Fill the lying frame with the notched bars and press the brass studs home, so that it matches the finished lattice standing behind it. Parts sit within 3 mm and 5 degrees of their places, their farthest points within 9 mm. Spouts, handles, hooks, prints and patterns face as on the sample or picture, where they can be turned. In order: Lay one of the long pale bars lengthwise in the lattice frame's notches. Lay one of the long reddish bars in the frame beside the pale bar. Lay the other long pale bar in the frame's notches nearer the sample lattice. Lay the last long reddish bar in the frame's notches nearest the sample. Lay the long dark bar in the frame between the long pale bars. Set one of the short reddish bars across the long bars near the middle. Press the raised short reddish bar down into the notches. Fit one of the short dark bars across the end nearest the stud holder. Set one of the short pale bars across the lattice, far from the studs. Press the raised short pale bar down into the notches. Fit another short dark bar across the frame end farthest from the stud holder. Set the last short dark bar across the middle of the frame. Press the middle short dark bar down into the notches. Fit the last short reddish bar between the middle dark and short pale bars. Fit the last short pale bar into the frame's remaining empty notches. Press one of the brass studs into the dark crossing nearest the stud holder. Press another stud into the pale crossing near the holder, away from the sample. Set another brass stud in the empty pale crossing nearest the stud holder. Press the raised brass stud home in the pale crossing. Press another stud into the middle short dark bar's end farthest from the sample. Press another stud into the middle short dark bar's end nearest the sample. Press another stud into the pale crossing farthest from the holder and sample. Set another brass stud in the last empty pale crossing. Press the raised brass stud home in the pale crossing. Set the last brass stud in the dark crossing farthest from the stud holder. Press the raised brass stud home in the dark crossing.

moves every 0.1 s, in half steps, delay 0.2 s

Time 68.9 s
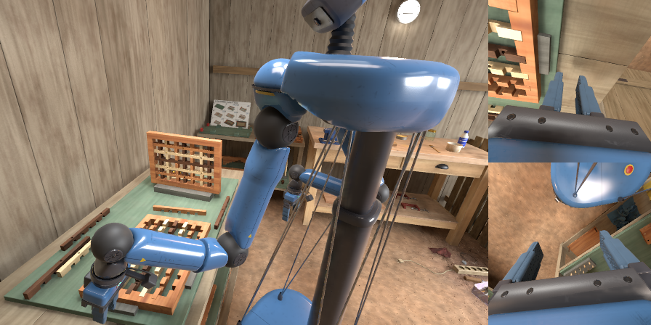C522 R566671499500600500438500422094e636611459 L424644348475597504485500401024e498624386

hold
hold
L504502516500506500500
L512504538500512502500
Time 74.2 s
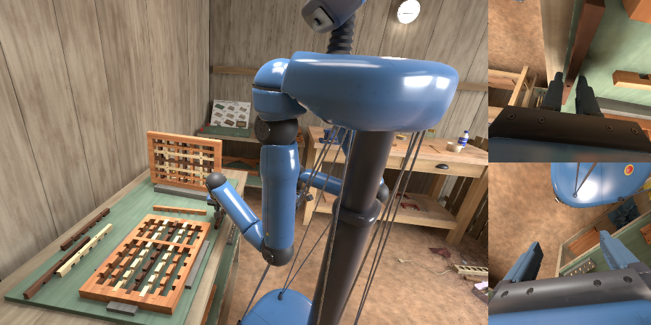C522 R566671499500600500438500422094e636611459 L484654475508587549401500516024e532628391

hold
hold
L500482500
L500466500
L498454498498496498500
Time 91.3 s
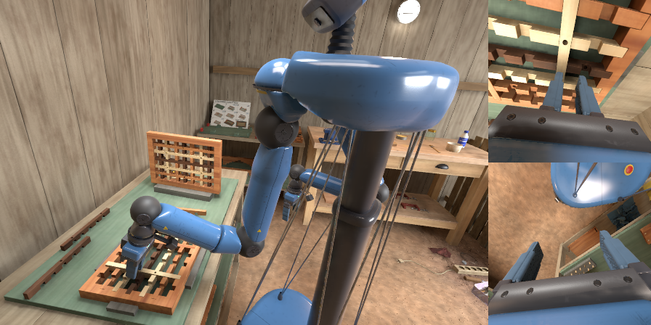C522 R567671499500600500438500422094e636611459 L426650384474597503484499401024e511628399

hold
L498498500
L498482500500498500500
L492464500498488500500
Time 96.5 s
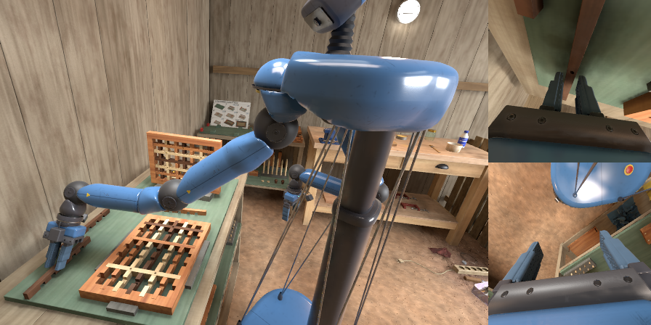C522 R566671499500600500438500422094e636611459 L363654389482586452598513487024e453596409

L500500500
hold
hold
hold
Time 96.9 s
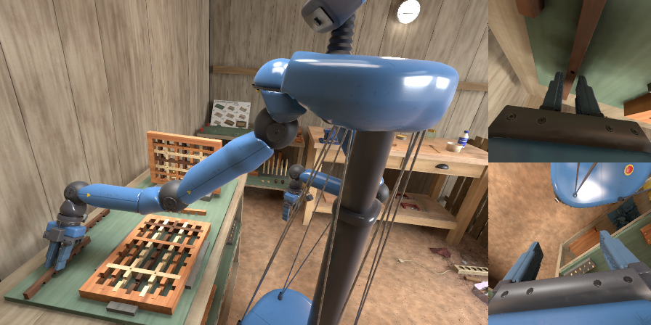C522 R566671499500600500438500422094e636611459 L363654389481586452598514487017e453597409

hold
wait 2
L502484500
L502466500
L502452500502506498500
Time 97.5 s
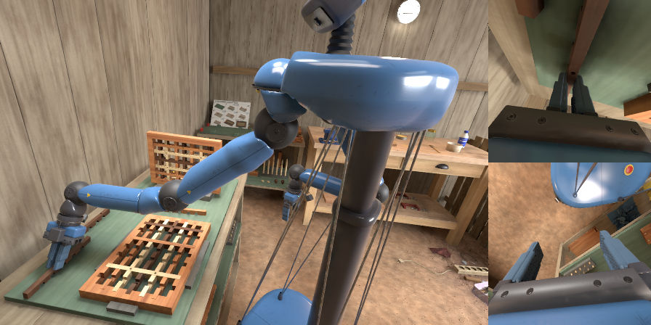C522 R566671499500600500438500422094e636611459 L363654389481586452598514487013e453597409

L506448500502514494500
L516456498504522492500
L526466496504530492500
L538476492504534492500
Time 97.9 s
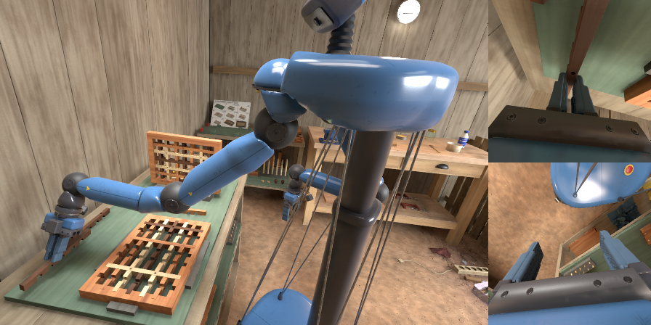C522 R566671499500600500438500422094e636611459 L363645389480586454598513482013e454598408

L546482490504534492500
L552486490504536492500
L556490490502536494500
L558494490502536494500
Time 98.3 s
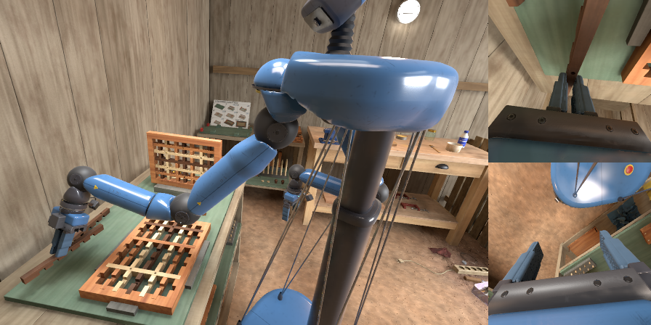C522 R566671499500600500438500422094e636611459 L370639388476589461592509462013e463607405

L558496490502536496500
L556498490502534496500
L554498490500534496500
L550500490500536498500
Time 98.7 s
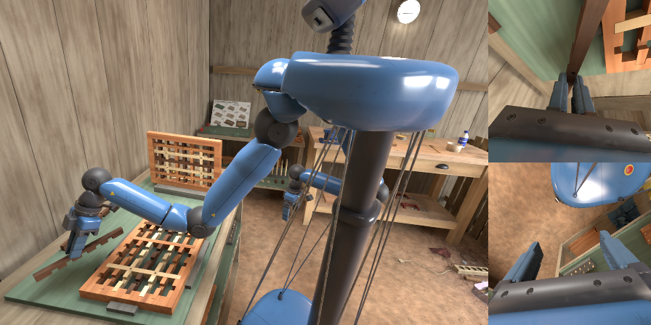C522 R566671499500600500438500422094e636611459 L384637386469591472576506435013e475616402

L548500492500536500500
L548502492500536500500
L546502494498536500500
L546504494498536502500
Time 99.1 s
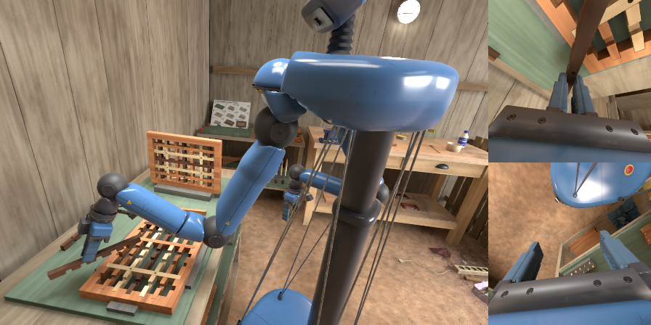C522 R566671499500600500438500422094e636611459 L395637384464591481556505417013e486621399

L546506492498536502500
L546508492498536504500
L546508492498536504500
L546510492496534506500
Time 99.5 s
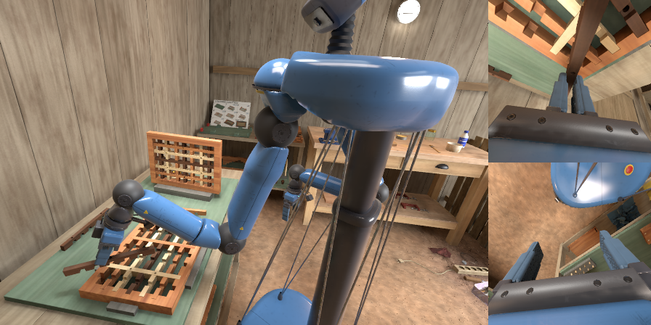C522 R566671499500600500438500422094e636611459 L405638382459591491531505405013e498625398

L546514492496534506500
L544516494496532506500
L540516494496530508500
L530514494496524506500
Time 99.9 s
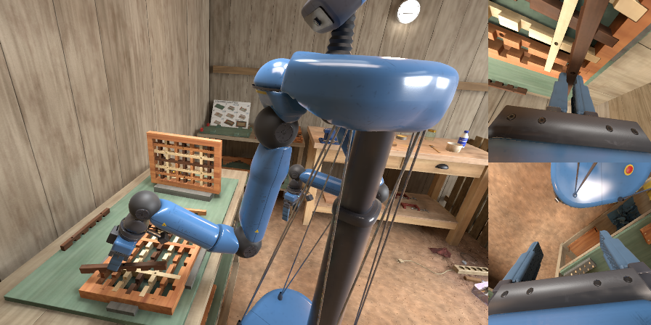C522 R566671499500600500438500422094e636611459 L415640380454589501504503400013e510628398

L520512496498514504500
L510506498498506502500
hold
hold
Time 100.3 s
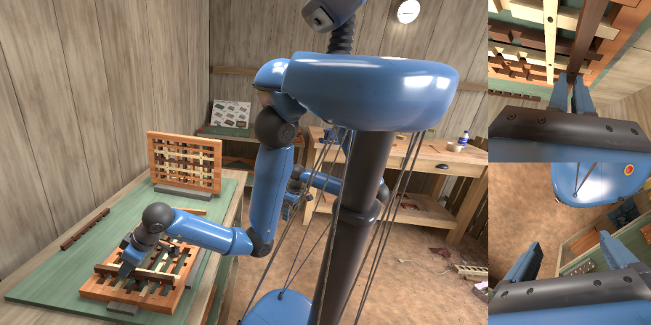C522 R566671499500600500438500422094e636611459 L422643379450586507486500401013e518629400

L498500500500500502500
L496500500498500504500
L496500500498500506500
L496502502498500506500
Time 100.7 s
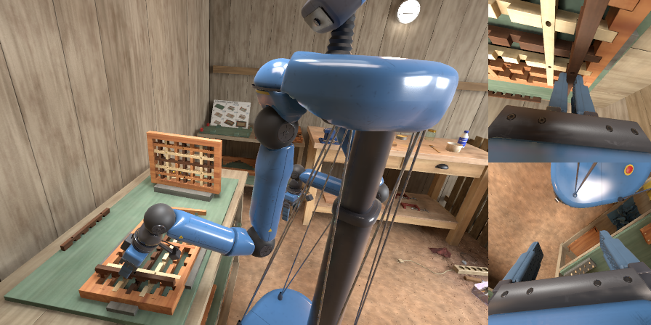C522 R566671499500600500438500422094e636611459 L423644379450586507485500401013e519629401

L496508502500500504500
L500512500
L506512498
L512510498
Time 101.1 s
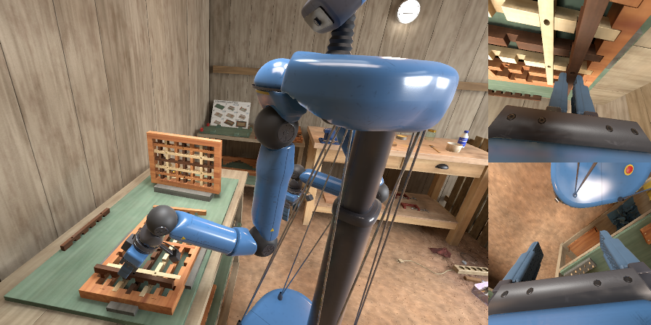C522 R566671499500600500438500422094e636611459 L422645379446584506485498401013e521629401

L508518500498500496500
L500528500498500492500
L498534500
L498534500500500498500
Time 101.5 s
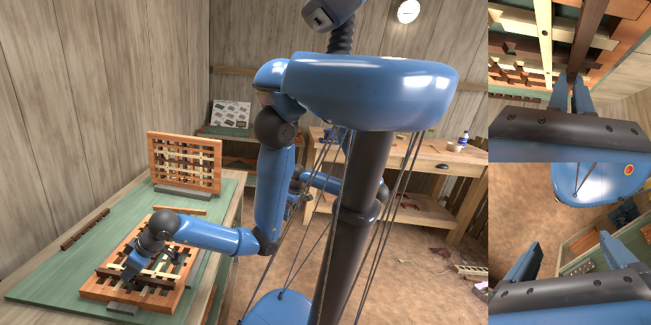C522 R566671499500600500438500422094e636611459 L423648379447585506485498401013e523629402

L498524500500500498500
hold
hold
hold
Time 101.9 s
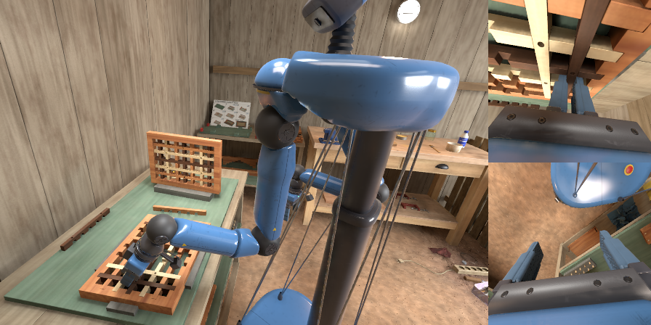C522 R567671499500600500438500422094e636611459 L423652379449586506485498401013e523629402

L498508500500500498511
L498502500
hold
hold
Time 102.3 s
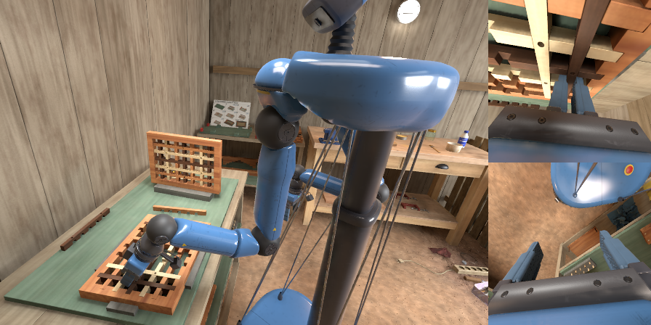C522 R567672499500600500438500422094e636611459 L423652379449586506485498401013e523629402

hold
L500498502
L500484502
L498466502500502500500
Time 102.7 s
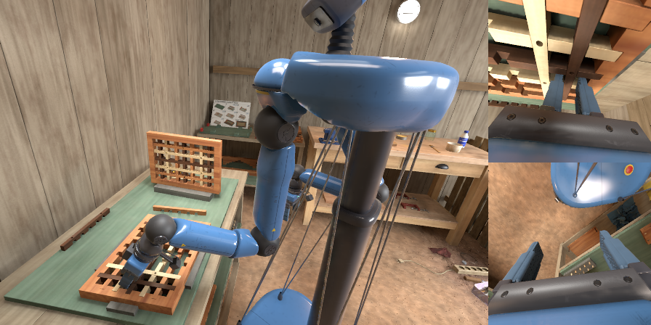C522 R566671499500600500438500422094e636611459 L422652379450586506485498401023e522629402

L494456506496512498503
L488454512492522496500
L474460526488530496500
L462470540488534496500
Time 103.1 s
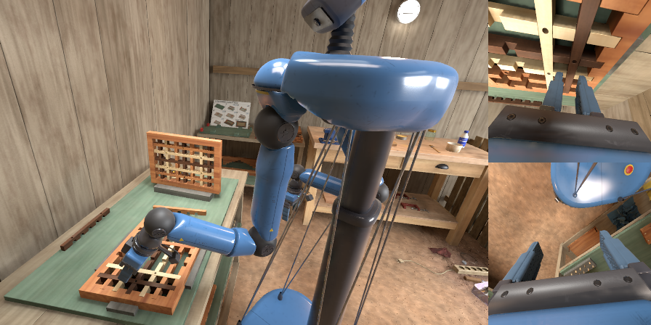C522 R566671499500600500438500422094e636611459 L422646380451587507481497402024e519629401

L450480550488534496500
L442486558488534496500
L438490562490536496500
L436492564492536498500
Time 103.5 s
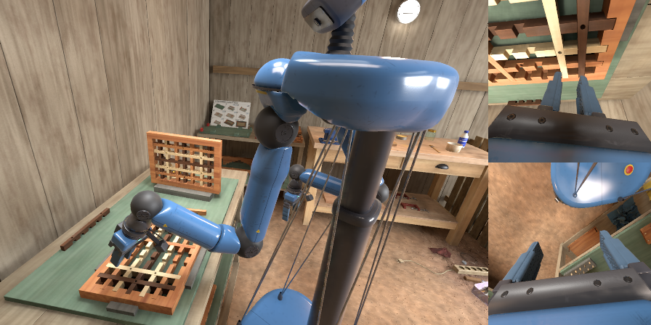C522 R566671499500600500438500422094e636611459 L414639388455589510458489410027e507627398

L436494562492536498500
L438496560490536500500
L442496558492534500500
L446498556492534500500
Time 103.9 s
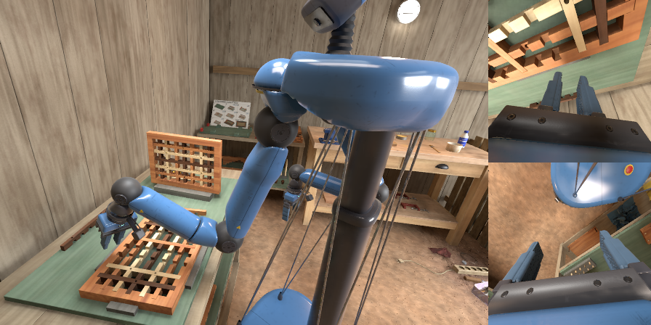C522 R566671499500600500438500422094e636611459 L400638402461591515435484426027e492624399

L448500554492536500500
L448502552494536500500
L448502552494536502500
L450504550494536502500
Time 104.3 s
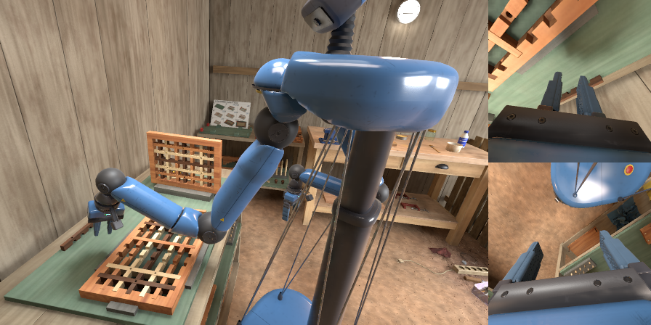C522 R566671499500600500438500422094e636611459 L388637414466592518417480447027e480618402

L450506552494536502500
L450508552494536502500
L450512552496536502500
L450514550496536504500
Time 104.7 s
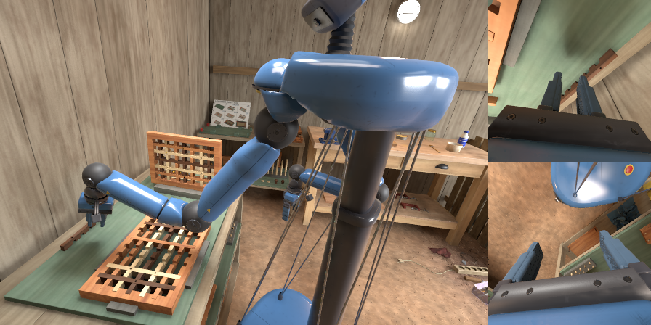C522 R566671499500600500438500422094e636611459 L376639426471593523406478473027e468611406

L452518548496534504500
L456518544498532504500
L466516534498524502500
L476512522500516502500
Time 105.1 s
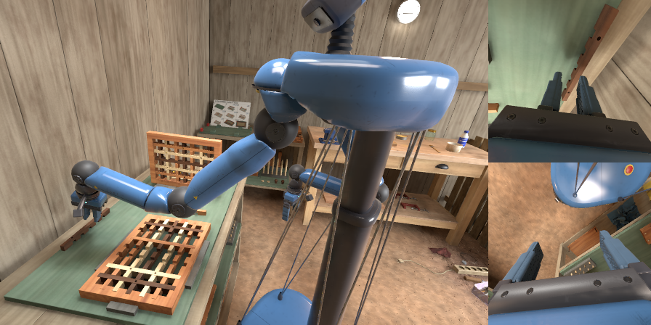C522 R566671499500600500438500422094e636611459 L365642437477593527403476500027e457601411

L488506510500508502500
hold
hold
hold
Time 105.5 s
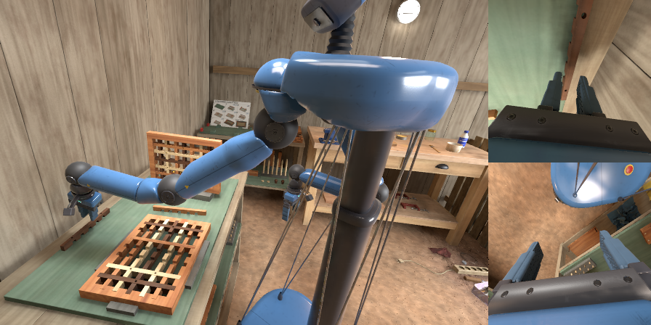C522 R566671499500600500438500422094e636611459 L360645443480593529404475514027e451594413

hold
L496514498
L492528498
L490534498
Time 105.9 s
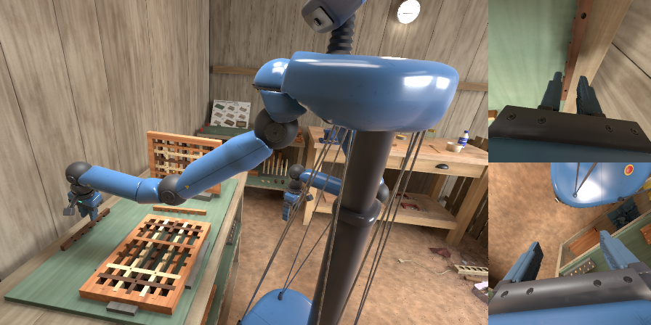C522 R566671499500600500438500422094e636611459 L360645442479593529404474514027e451594413

L492536500
L492532500
L492524502
L496514500
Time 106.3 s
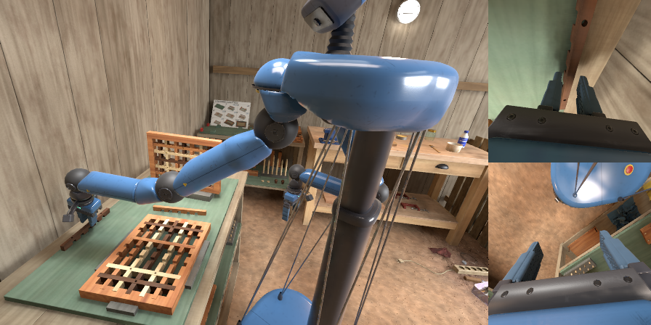C522 R566671499500600500438500422094e636611459 L358652442479593529404474514027e449591413

L500504500
hold
L500500500500500500473
L500500500
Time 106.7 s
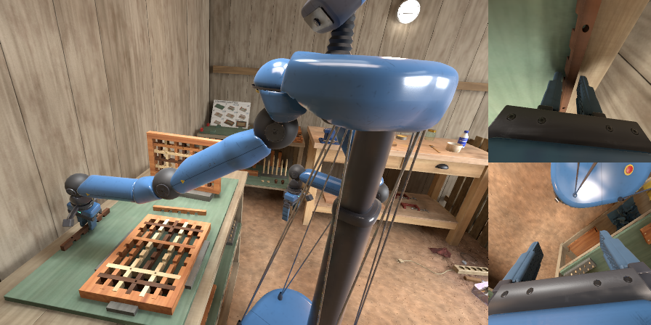C522 R566671499500600500438500422094e636611459 L357656442479593529404474514027e447589413

hold
hold
hold
hold
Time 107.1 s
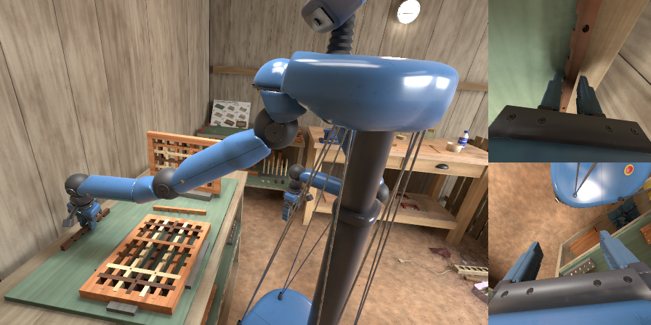C522 R566671499500600500438500422094e636611459 L357656442479593529404474514021e447589413

hold
hold
L502482500
L504462500
L506450498500492498500
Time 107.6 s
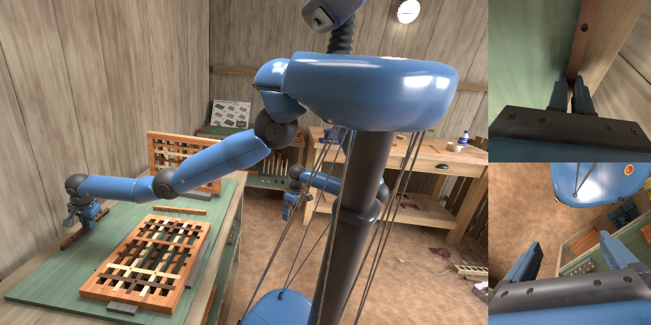C522 R566671499500600500438500422094e636611459 L357655442479593529404475514013e447589413

L512448496502484496500
L526452490502474494500
L540462482502466492500
L556474476502464490500
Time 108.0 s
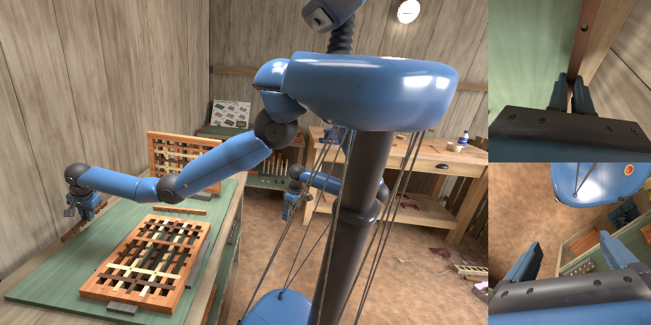C522 R566671499500600500438500422094e636611459 L359645442478593528403476505013e450593413

L568482472502464490500
L574490468504462492500
L578494466504462492500
L578496466502462492500
